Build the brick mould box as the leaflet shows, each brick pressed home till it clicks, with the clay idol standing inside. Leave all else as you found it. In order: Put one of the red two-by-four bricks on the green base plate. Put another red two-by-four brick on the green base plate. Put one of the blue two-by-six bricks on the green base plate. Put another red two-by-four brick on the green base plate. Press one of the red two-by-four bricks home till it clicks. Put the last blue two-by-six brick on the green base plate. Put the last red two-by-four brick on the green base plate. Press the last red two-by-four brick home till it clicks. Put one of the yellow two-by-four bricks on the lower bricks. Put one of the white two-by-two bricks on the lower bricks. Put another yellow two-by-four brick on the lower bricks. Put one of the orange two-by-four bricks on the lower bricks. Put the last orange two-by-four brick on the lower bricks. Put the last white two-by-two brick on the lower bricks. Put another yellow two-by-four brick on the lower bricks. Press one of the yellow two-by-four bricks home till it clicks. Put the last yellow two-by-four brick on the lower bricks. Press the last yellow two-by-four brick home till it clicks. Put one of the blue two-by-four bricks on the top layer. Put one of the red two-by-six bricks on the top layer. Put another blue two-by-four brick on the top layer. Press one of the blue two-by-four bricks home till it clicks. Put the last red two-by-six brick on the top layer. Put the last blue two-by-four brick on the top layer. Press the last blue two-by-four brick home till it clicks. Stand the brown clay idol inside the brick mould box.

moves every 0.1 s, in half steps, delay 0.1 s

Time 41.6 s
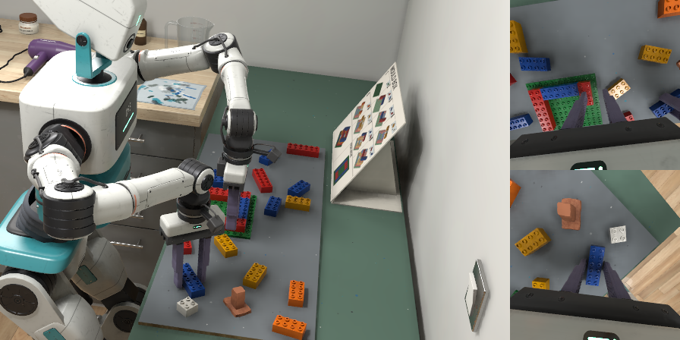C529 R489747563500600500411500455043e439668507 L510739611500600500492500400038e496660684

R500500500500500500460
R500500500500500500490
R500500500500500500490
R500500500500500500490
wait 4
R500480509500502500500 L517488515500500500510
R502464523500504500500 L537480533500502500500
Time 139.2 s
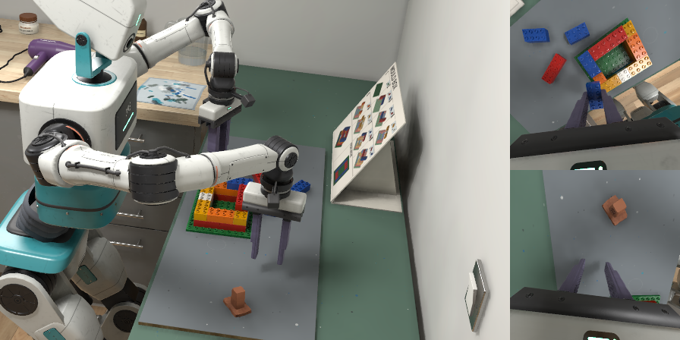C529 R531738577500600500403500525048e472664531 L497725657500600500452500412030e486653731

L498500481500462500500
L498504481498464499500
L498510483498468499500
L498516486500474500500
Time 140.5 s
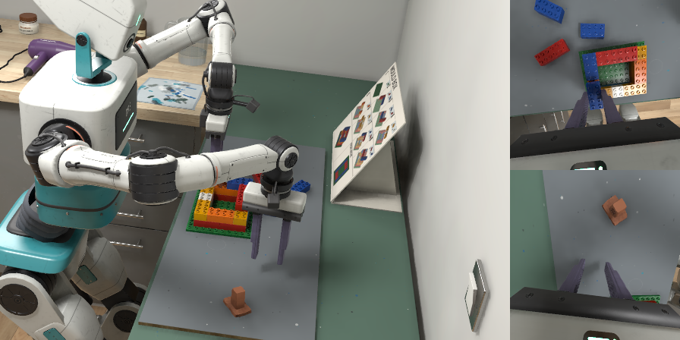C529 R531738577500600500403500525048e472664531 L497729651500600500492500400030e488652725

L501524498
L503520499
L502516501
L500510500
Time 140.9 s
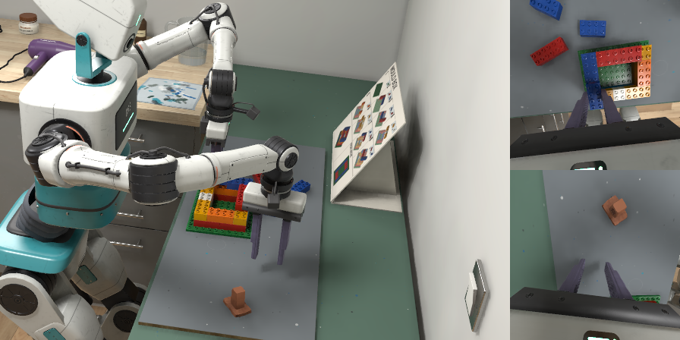C529 R531738577500600500403500525048e472664531 L497734651500600501493501400030e490653724

L502506501
L501504503
L502504505
hold
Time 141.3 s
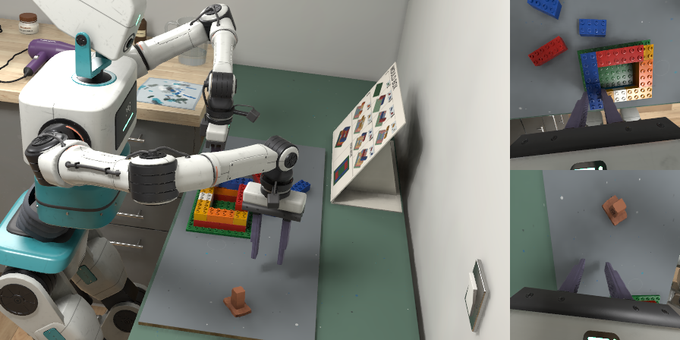C529 R531738577500600500403500525048e472664531 L497735651500600500493500400030e490654724

L501506503
L500508500500500500500
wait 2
L500514500
L500520500
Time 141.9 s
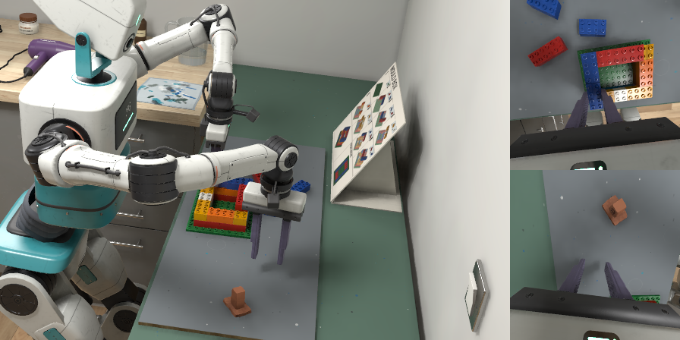C529 R531738577500600500403500525048e472664531 L497735651500600500492500400030e490654725

L500524500
L500528500
hold
hold
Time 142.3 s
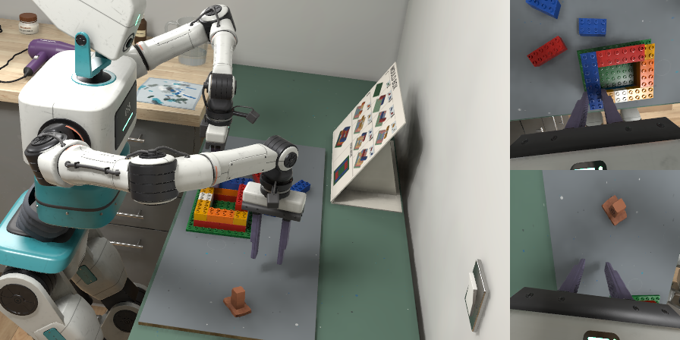C529 R530738577500600500403500525048e472664531 L497736651500600500492500400030e490655724

hold
L500512500e501498498
L500502500500500500511e498494499
L500500500e498496499
hold
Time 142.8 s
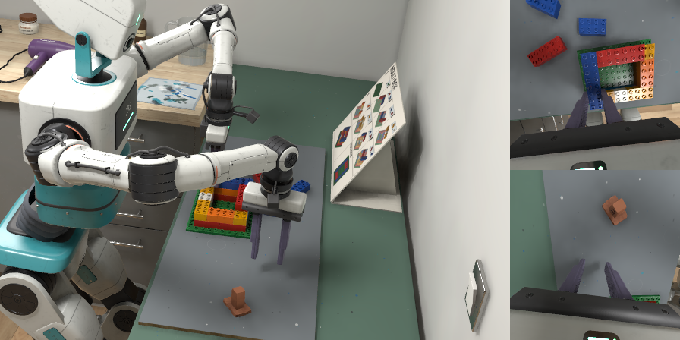C529 R531739577500600500403500525048e472664531 L497736651500600500492500400030e490654724

hold
hold
hold
L503476506500502500507
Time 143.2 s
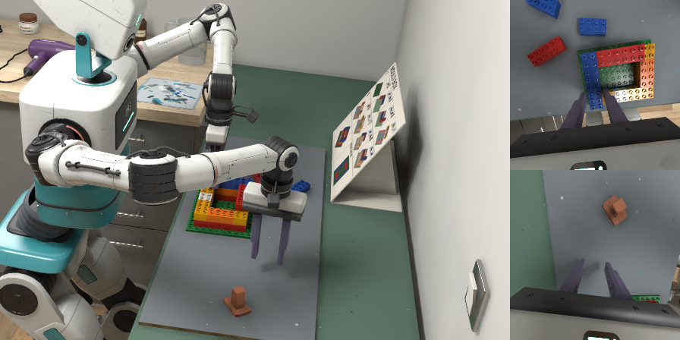C529 R531738577500600500403500525048e472664531 L497736651500600500492500400041e490654724

L507456517500508500500
L518462539500520500500
R500498504 L531478561500532500500
R503492524 L538488571499536502500
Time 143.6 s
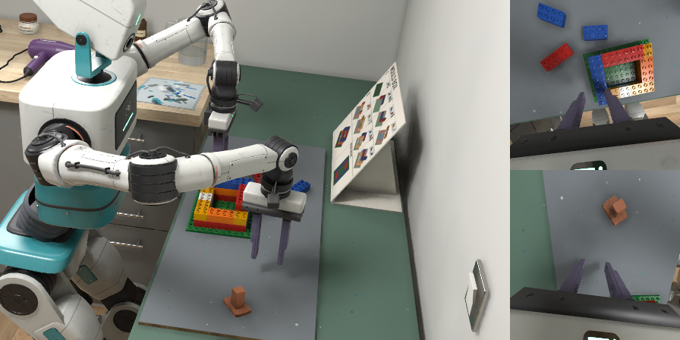C529 R531738577500600500403500525048e472664531 L500729657500600500481500402048e487653729

R504482549 L538494574502536501500
R505482577e528482550 L538498576502538501500
R509488597e536486566 L538500576500538500500
R510494607e538490576 L538504576501538498500
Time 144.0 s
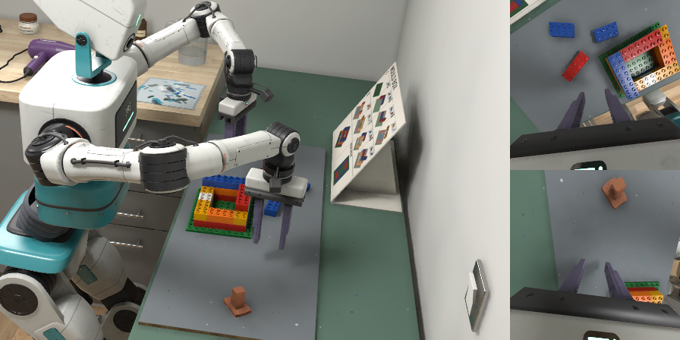C529 R532735590500600500403500525048e476661538 L509727673499600500454499411048e482658742

R508496610 L537504573501538498500
R509498608 L538506571502538501500
R509500608 L538508574502538501500e475516530
R509504608 L538510574501538498500
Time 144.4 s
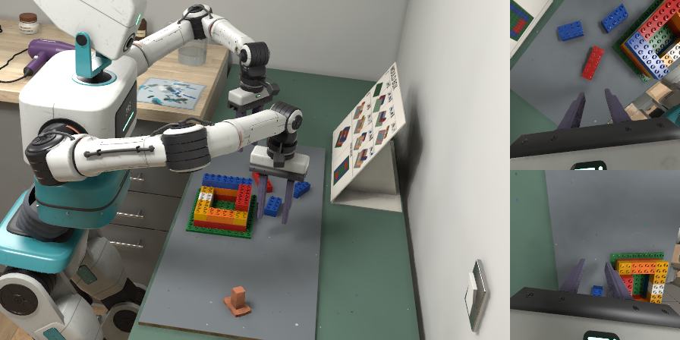C529 R534734615500600499403500525048e484660556 L517728690499600500430499428048e476664751

R508506607 L537508573501538498500
R509508604 L537514573500538500500
R509512597 L539516572500538500500
R506514575 L538522571501536498500
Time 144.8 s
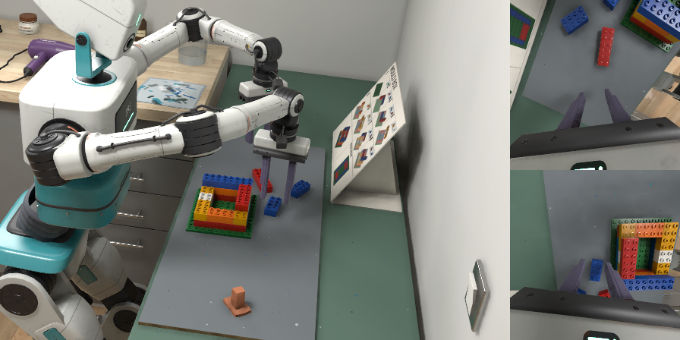C529 R536736641499600499403500525048e489665583 L527732708499600499411499454048e471669758

R505516547 L532524564501534498500
R504512522 L524528549503526499500
L516528531503516499500
R501500498 L508520515501508498500
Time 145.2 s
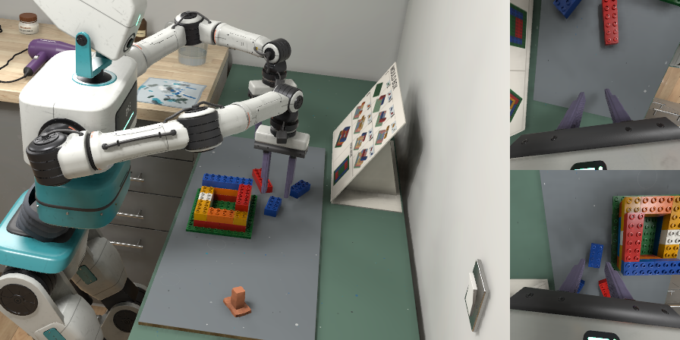C529 R537738648500600499403500525048e488667590 L532737719499600500404499472048e469672760

hold
hold
hold
R500524500
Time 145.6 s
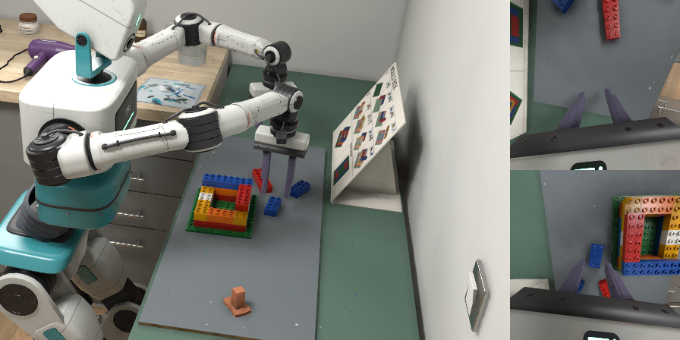C529 R537738647500600500403500525048e488667590 L532738720500600500403500474048e469673760

R500548500500500500495
R500544500
R500524500
R500510500
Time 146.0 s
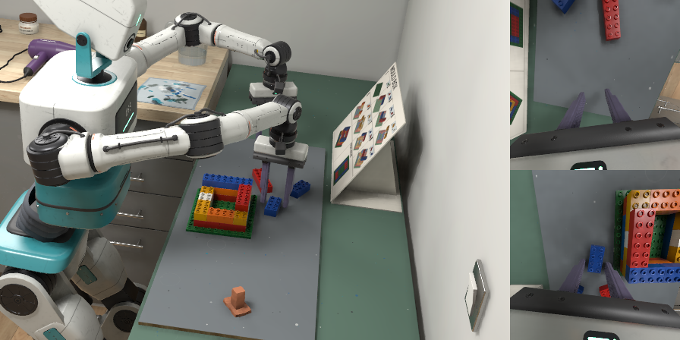C529 R537746647500600500403500525048e489671589 L532738720500600500403500474048e469673760

hold
hold
R500500500500500500460
R500500500500500500460
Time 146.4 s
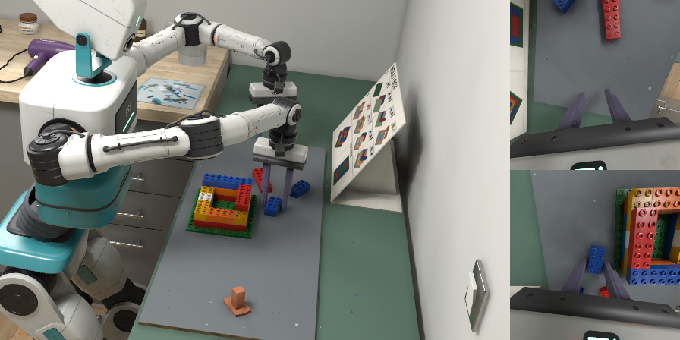C529 R537747647500600500403500525033e489671589 L532738720500600500403500474048e469673760

R500500500500500500490
R500500500500500500490
R500500500500500500490
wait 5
R499474497500498500500
R494448495500492500500
R487438486502478501500
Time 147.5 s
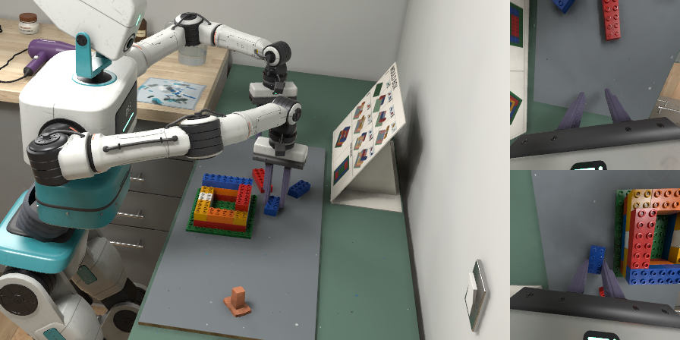C529 R537745647500600500403500524030e489670589 L532738720500600500403500474048e469673760

R481442481502468501500e493458470
R478452477500464500500e495464470
R477462479499462502500e495476470
R477472479499462502500
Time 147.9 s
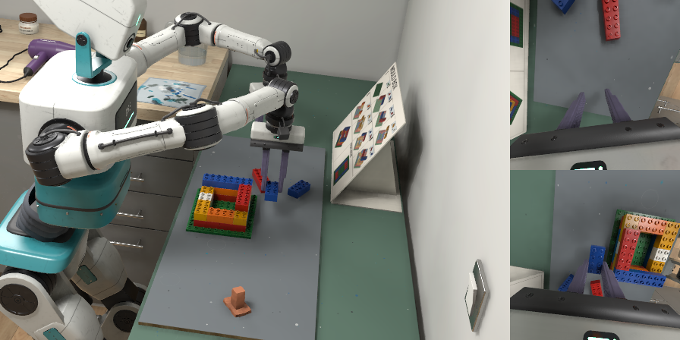C529 R533732643501600500400501503030e488662582 L532738720500600500403500474048e469673760

R478476477499462502500
R476480476500462500500
R476482476500464500500
R478484477499464502500
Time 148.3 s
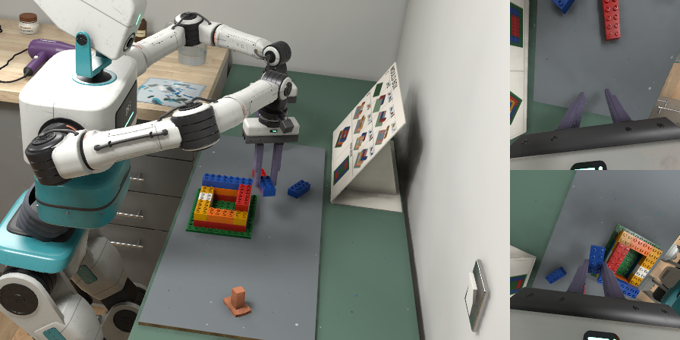C529 R528727638501600501404501473030e487658575 L532738720500600500403500474048e469673760

R478486477499462502500
R478490477499462502500
R478490477500462500500
R477492479500462500500
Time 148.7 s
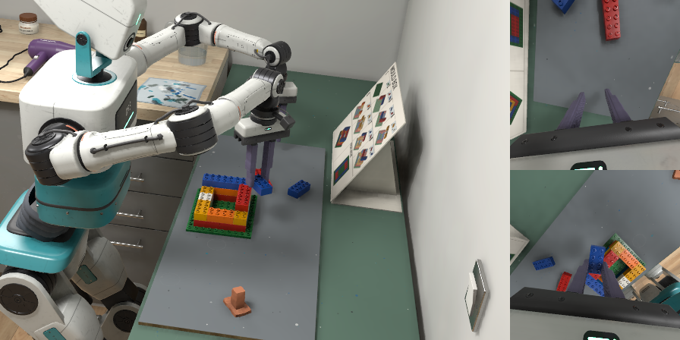C529 R523723633500600500415500447030e486657568 L532738720500600500403500474048e469673760

R478494477499462502500
R478494477499464502500
R478496477500464500500
R476498476500462500500
